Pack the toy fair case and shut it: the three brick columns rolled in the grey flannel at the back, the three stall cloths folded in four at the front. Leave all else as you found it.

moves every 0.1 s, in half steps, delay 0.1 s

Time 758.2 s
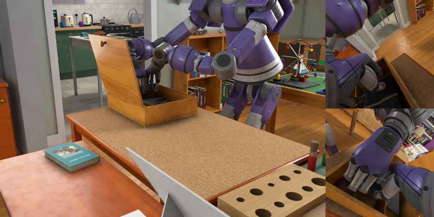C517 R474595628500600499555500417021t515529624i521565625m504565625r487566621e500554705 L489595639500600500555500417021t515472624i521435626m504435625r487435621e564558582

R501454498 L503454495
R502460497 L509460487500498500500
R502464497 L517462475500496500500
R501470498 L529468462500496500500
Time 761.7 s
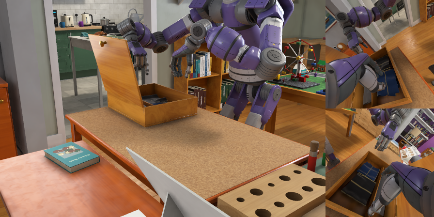C517 R474571627499600500553500415064t515493624i515602625m506544574r490540566e495547704 L523569594499600500569501428026t515474624i521433626m504433625r487432621e600551548

R495450468499498502500t500513500i500488500 L533498469500494500500t500518500i500482500m500483500r500485501
R495438461498498503500t500507500i500487500 L541496465500494500500t500519500i500482500m500482500r500483500
R494434459t500507500i500488500 L542494463501494498500t500519500i500482500m500482500r500481500
R491434460499500502500t500507500i500497500 L541494465499494497500t501518499i500484499m500482500r500480499
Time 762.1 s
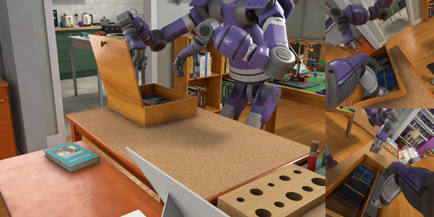C517 R473560620498600499554500416041t515508624i515585625m506544574r490540566e491542695 L530569588499600500572501430068t515495625i521411626m504411625r487412622e610549545

R491436460499498502500t501516499i501490500m500500498r500500498 L541496465498494499500t501515498i500489499m500485500r500488500
R492434458498498503500t500502500i500498500m501500500r500500499 L542494463500494500500i500492499r500491499
R495434458t501507499i501488499m500500499r500500499 L543496462500494500500t500504499r500495500
R494432459498500503500t499494500i499503500m500500501r500500501 L545494463500494500500
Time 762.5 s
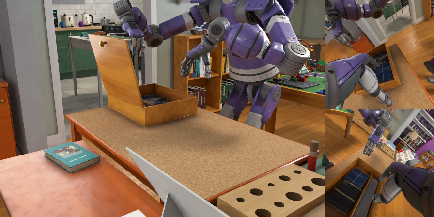C517 R472546611497600498554500416027t515518624i515578625m506543573r490540565e487534685 L538567580499600500575500434096t515512623i521395625m504394626r487395622e622544543

R492432458498498503500 L545496463501494498500
R492434458 L542494463501494498500i500498499
R492434458498498503500i500502500 L542496463500494500500
R493436461 L542496463500494500500
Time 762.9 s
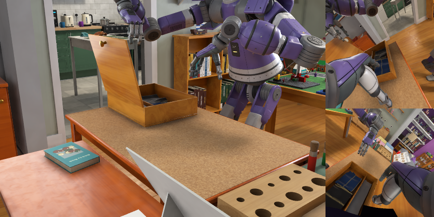C517 R470533603495600497555500417033t515514624i515580625m506544574r490540566e485524674 L547566573500600500578500437096t515512623i521397625m504394625r487393622e635536541

R494432459498500503500 L543496462498494499500
R494438462 L538496466498494499500
R496454471499498502500 L530496474500496500500
R496470481499498502500 L521498483
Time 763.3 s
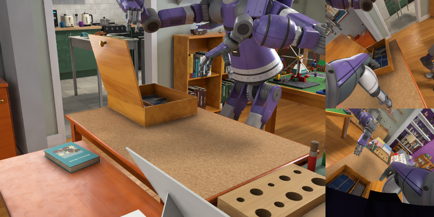C517 R469520595494600496555500417033t515514624i515580625m506544574r490540566e486513665 L555566565500600500580500440096t515512623i521398625m504394625r487393622e647524542

R498486492 L508498491501498498500
R498496499
L500500500
hold
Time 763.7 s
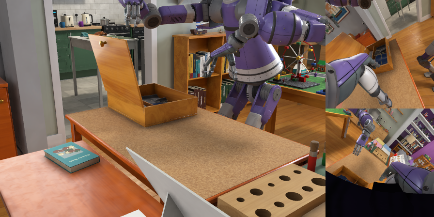C517 R468517593493600495556500417033t515514624i515580625m506544574r490540566e486511664 L557565564501600500581500441096t515512623i521398625m504394625r487393622e648522542

hold
hold
B504500500
B515500500
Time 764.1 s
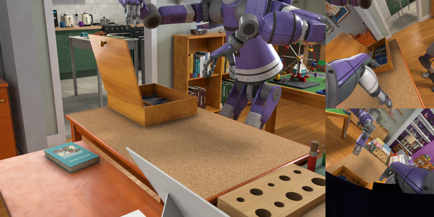C517 R468517593493600495556500417033t515514624i515580625m506544574r490540566e486511664 L557565564501600500581500441096t515512623i521398625m504394625r487393622e648522541

B531500500
L493504495500500500500 B543500500
L492504494 B547500500
B540500500
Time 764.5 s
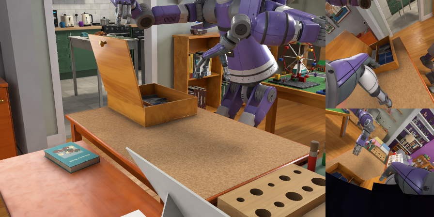C517 R455517584493600495556500417033t515514624i515580625m506544574r490540566e473511655 L544566555500600500581500441096t515512623i521398625m504394625r487393622e635521533

B526500500
hold
hold
hold
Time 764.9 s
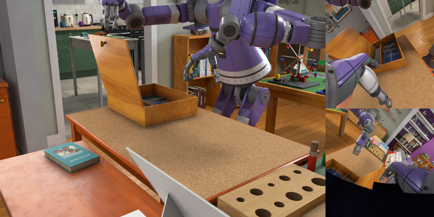C517 R450517580493600495556500417033t515514624i515580625m506544574r490540566e467511651 L539565551500600500581500441096t515512623i521398625m504394625r487393622e630522529

hold
hold
hold
hold
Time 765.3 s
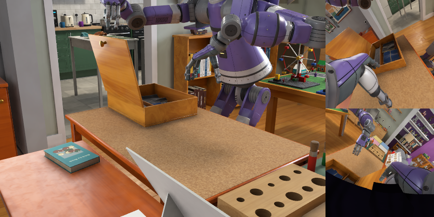C517 R450517581493600495556500417033t515514624i515580625m506544574r490540566e468511651 L539565551500600500581500441096t515512623i521398625m504394625r487393622e630521529

hold
hold
hold
hold
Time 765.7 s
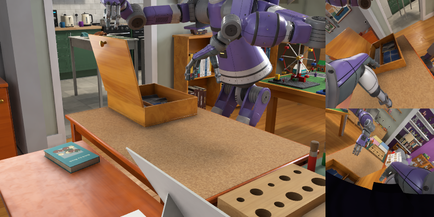C517 R450517581493600495556500417033t515514624i515580625m506544574r490540566e468511651 L539565551500600500581500441096t515512623i521398625m504394625r487393622e630521529

hold
hold
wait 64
R498500499
R492502494501500498500
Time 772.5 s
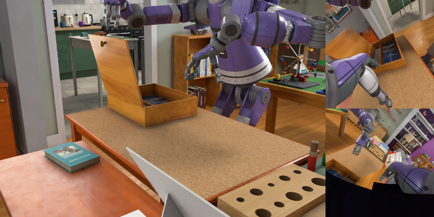C517 R450517581493600495556500417033t515514624i515580625m506544574r490540566e468511651 L539565551500600500581500441096t515512623i521396625m504394625r487393622e630521529

R483506489502500497500
R474512482505500493500
R469514479506500492500
R470518477505500493500
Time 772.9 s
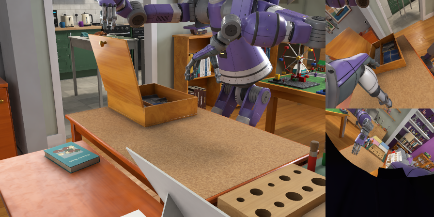C517 R446519578498600498556500417033t515514624i515580625m506544574r490540566e469506646 L539565551500600500581500441096t515512623i521396625m504394625r487393622e630521529

R471520478503500495500e517456468
R475524483e513464475
R479522488
R486524493
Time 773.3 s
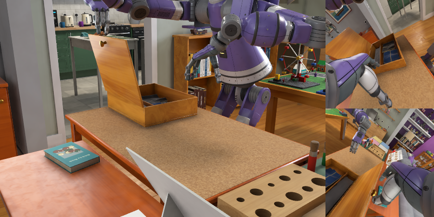C517 R441524574500600500556500417033t515514624i515580625m506544574r490540566e473499640 L539565551500600500581500441096t515512623i521396625m504394625r487393622e630522529

R490516493
hold
R498502499502500501500
hold
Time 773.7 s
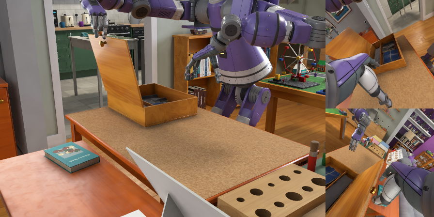C517 R439526573500600500556500417033t515514624i515580625m506544574r490540566e474498639 L539565551500600500581500441096t515512623i521396625m504394625r487393622e630521529

hold
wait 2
R500504500
R501508498
R500510500
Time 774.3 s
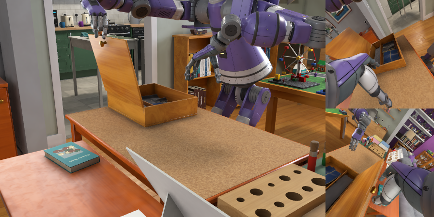C517 R439526573500600500556500417033t515514624i515580625m506544574r490540566e474499639 L539565551500600500581500441096t515512623i521396625m504394625r487393622e630521529

R500512500
R500514500
R501514498
R500512500
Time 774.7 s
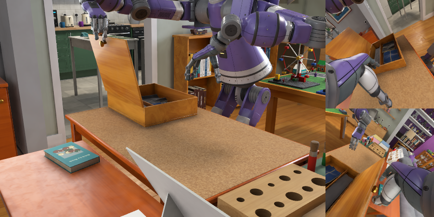C517 R439529573500600500556500417033t515514624i515580625m506544574r490540566e473501639 L539565551500600500581500441096t515512623i521396625m504394625r487393622e630521529

R500510500
R500512500
R502512501
R502512501
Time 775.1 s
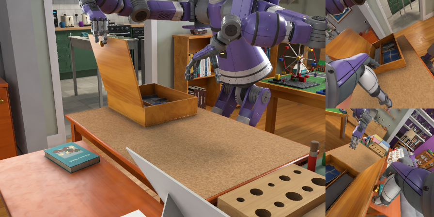C517 R439531573500600500556500417033t515514624i515580625m506544574r490540566e472504640 L539565551500600500581500441096t515512623i521396625m504394625r487393622e630521529

R500512500498502499500
R500512500
R500512500
R501508498
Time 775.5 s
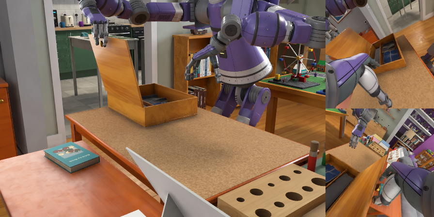C517 R439534573500600500555500417033t515514624i515580625m506544574r490540566e472506641 L539565551500600500581500441096t515512623i521396625m504394625r487393622e630521529

hold
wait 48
Rt500503500i500497500
Rt500506500i500495500
Ri500495500
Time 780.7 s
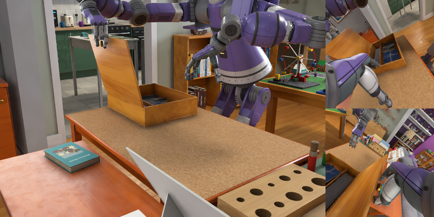C517 R440535573500600500556500417031t515515624i515579625m506544574r490540566e472507641 L539565551500600500581500441096t515512623i521396625m504394625r487393622e630521529

Ri500495500
Rt500503500i500495500
Rt500503500i500495500
Ri500495500
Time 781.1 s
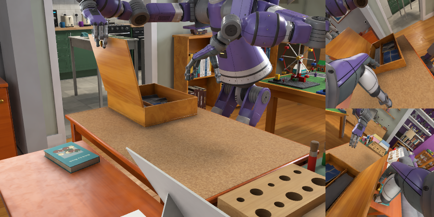C517 R440535573500600500556500417023t515520624i515573625m506544574r490540566e472507641 L539565551500600500581500441096t515512623i521396625m504394625r487393622e630521529

Rt500503500i500495500
Rt500503500i500495500
Rt500503500i500495500
Rt500503500i500495500
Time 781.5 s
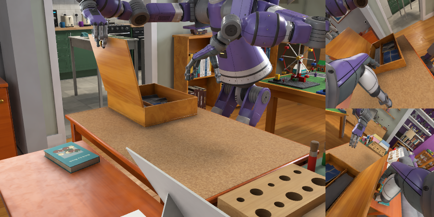C517 R440535573500600500556500417017t515523624i515567625m506544574r490540566e472507641 L539565551500600500581500441096t515512623i521396625m504394625r487393622e630521529

Rt500503500i500495500
Rt500504500i500495500
Ri500494500
Rt500504500i501494500
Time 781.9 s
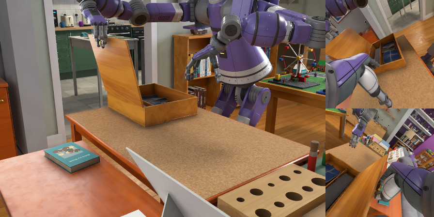C517 R440535573500600500556500417011t515527624i515562626m506544574r490540566e472507641 L539565551500600500581500441096t515512623i521396625m504394625r487393622e630521529

Rt500504499i501495498
Rt501513497i502486495m500500498r500500498
Rt502522493i504478490m500500497r500500497
Rt502524491i504476489
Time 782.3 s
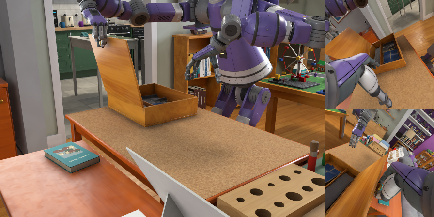C517 R440535573500600500555500417000t515534623i517552623m506544572r490540564e472507641 L539565551500600500581500441096t515512623i521396625m504394625r487393622e630521529

Rt502516494i503485493m500500497r500500497
Rt501513495i501488494m500500497r500500497
Rt499492503i496509504m500500503r500500503
Rt499497503i496506504
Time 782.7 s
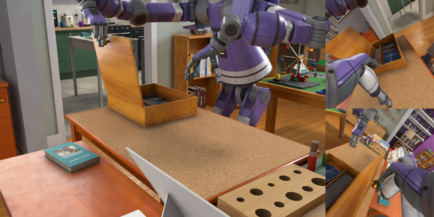C517 R440535573500600500555500417000t515538622i520549622m506544570r490540562e472507641 L539565551500600500581500441096t515512623i521396625m504394625r487393622e630521529

Rt500499503
Rt500503501i498503501m500500502
Rt501504499i501496498
Rt501511496i502488495m500500498r500500498
